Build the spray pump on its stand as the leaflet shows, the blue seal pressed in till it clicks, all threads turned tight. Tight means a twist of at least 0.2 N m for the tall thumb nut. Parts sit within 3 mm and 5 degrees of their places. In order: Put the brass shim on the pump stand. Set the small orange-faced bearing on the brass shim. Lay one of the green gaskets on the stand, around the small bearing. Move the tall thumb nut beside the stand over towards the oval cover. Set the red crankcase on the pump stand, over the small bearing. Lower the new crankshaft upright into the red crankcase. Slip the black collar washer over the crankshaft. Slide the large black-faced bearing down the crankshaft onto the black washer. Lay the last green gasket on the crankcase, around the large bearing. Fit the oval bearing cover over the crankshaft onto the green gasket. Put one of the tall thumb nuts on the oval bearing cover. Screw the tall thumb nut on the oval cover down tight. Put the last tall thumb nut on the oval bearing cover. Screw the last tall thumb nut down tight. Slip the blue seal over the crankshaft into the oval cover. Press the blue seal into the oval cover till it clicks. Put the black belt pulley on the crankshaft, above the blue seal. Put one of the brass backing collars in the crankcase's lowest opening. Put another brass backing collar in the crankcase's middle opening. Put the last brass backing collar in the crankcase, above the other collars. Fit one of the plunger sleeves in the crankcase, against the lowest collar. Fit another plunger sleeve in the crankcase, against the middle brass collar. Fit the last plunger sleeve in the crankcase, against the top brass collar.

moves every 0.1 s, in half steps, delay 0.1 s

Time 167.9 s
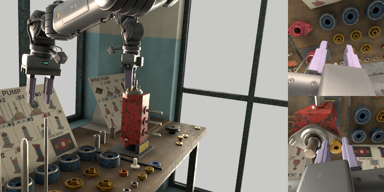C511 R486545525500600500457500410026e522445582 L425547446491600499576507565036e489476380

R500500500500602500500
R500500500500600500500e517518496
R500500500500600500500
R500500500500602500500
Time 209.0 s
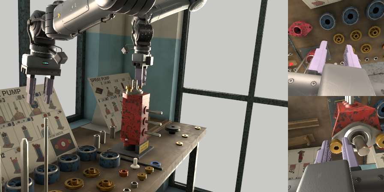C511 R497544545500600500453500412026e551445586 L425547446491600499576507565036e489476380

R498502501500608500500
R500502503500608500500
R500502503501610502500
R500502503501610502500e510510493
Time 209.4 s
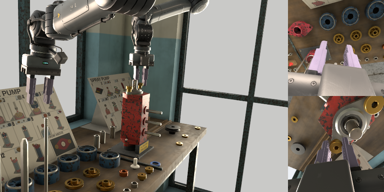C511 R496544545500600500401500484026e554449584 L425547446491600499576507565036e489476380

R500502503500608500500
R501502502500608500500
R501502502501608502500
R501502502500608500500
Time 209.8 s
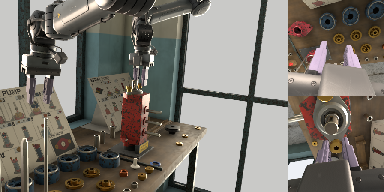C511 R496544545500600500421500561026e556452582 L425547446491600499576507565036e489476380

R501502502500608500500
R501502502500608500500e507510493
R501502502500608500500
R501502502500608500500
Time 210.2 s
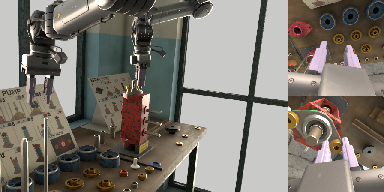C511 R496545545500600500480500598026e557454581 L425547446491600499576507565036e489476380

R501502502500608500500
R501502502500608500500
R501502502500600500500e505508494
R500502500500562500500
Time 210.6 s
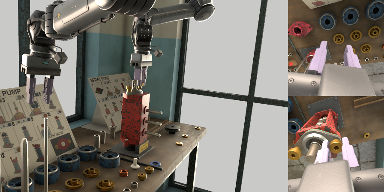C511 R496545545500600500557500582026e559457578 L425547446491600499576507565036e489476380

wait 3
R502502499500500500510
R502502499500500500508
hold
hold
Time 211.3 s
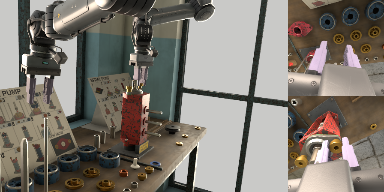C511 R496545545500600500572500570026e560457578 L425547447491600499576507565036e489476380

hold
hold
R498500501500474500500
R498500501500432500500
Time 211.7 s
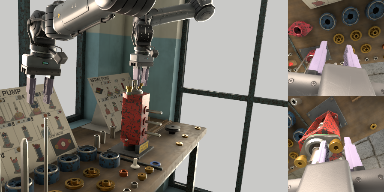C511 R496545545500600500569500572034e560457578 L425547446491600499576507565036e489476380

R500500500500404500500
R501500502500394500500
R500500500500392500500
R500500500501394502500e490484510
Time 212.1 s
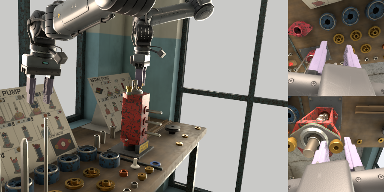C511 R496545545500600500515500599034e559455579 L425547446491600499576507565036e489476380

R500498500501394502500
R501498502500392500500
R499500498500392500500
R499500498502394499500
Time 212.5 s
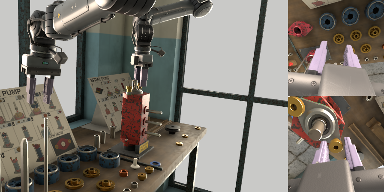C511 R497545546500600500438500579034e557452582 L425547446491600499576507565036e489476380

R500500500502394499500
R500500500500392500500e487484509
R500500500500394500500
R500500500500394500500
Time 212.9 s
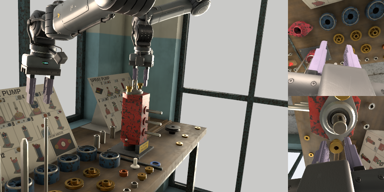C511 R496545545500600500400500509034e554450583 L425547446491600499576507565036e489476380

R500500500499394498500
R500500500500392500500
R500500500500392500500e487484509
R503500500500394500500
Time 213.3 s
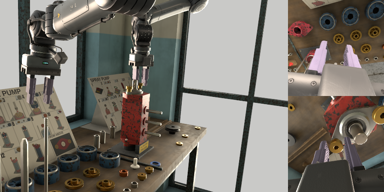C511 R496545545500600500425500433034e552447585 L425547447491600499576507565036e489476380

R498500501500394500500
R500500500500394500500
R500500500500392500500
R500500500500392500500e481480508
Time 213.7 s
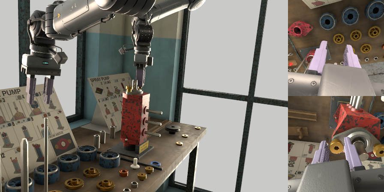C511 R496545545500600500497500400034e550444587 L425547446491600499576507565036e489476380

R500500500500394500500
R500498500500394500500
R500500500500394500500
R500500500502392499500
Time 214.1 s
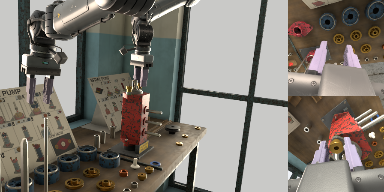C511 R496545545500600500571501429034e546440588 L425547446491600499576507565036e489476380

R500500500502418499500
R500500500500462500500
R500500500500490500500
hold
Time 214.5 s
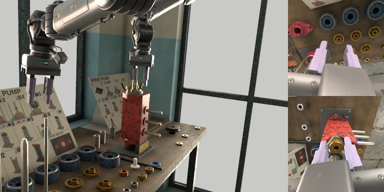C511 R496545545500600501598501480034e544438589 L425547446491600499576507565036e489476380

R500500500500500500466
hold
hold
hold
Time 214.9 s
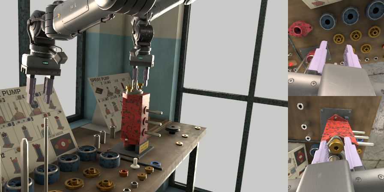C511 R496545545500600501598500481034e544438589 L425547446491600499576507565036e489476380

hold
hold
hold
hold
R500500500500524500500
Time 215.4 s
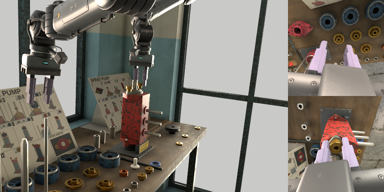C511 R496545545500600501598500480026e544438589 L425547446491600499576507565036e489476380

R500500500500568500500
R500500500498598501500
R500500500498606501500
R500500500500606500500e509512496
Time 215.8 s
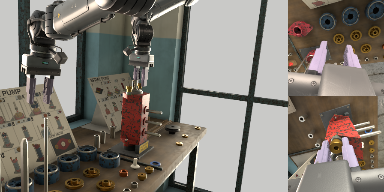C511 R496545545500600501580500440026e546440588 L425547446491600499576507565036e489476380

R500500500500608500500
R500500500500608500500
R500500500500606500500
R500500500500606500500
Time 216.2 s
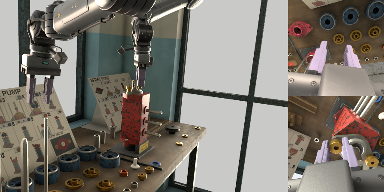C511 R496545545500600500501500400026e550444587 L425547446491600499576507565036e489476380

R500500500501606502500
R500500500501608502500e511510495
R500500500500608500500
R498500501500606500500
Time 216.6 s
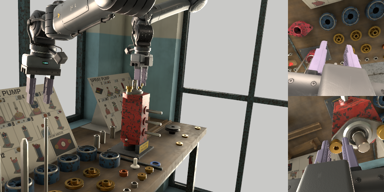C511 R496545545500600500436500424026e552446585 L425547446491600499576507565036e489476380

R500500500500606500500
R501500502500608500500
R501500502500608500500
R501500502501606502500
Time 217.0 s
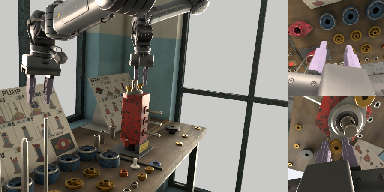C511 R496545545500600500400500495026e554450583 L425547446491600499576507565036e489476380

R501500502501606502500e508508494
R498500501500606500500
R498500501500608500500
R501500502501608502500
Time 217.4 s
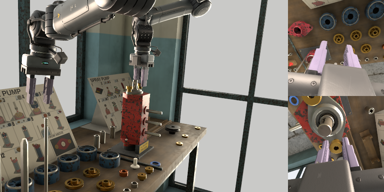C511 R496545545500600500427500569026e556452582 L425547446491600499576507565036e489476380

R501500502501606502500
R500500500500606500500
R498500501500608500500e504508492
R500500500500608500500
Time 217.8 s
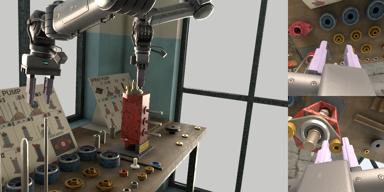C511 R496545545500600500500500600026e559455580 L425547446491600499576507565036e489476380

R501500502501606502500
R500500500501582502500
R500500500500540500500
hold
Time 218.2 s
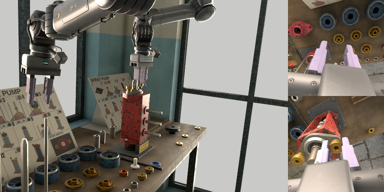C511 R496545545499600500568500573026e560457578 L425547446491600499576507565036e489476380

hold
R500500500500500500510
R500500500500500500508
hold
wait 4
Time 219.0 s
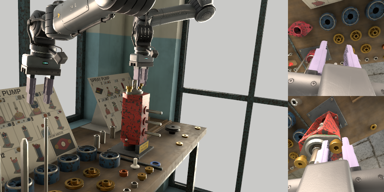C511 R496545545499600500571500570026e560457578 L425547446491600499576507565036e489476380

hold
R500500500500492500500
R500500500500454500500
R500500500500414500500
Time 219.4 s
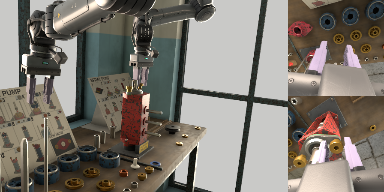C511 R496545545499600500566500575034e560457578 L425547446491600499576507565036e489476380

R500500500502398499500e489486512
R500500500502394499500
R500500500500394500500
R502500499499394498500
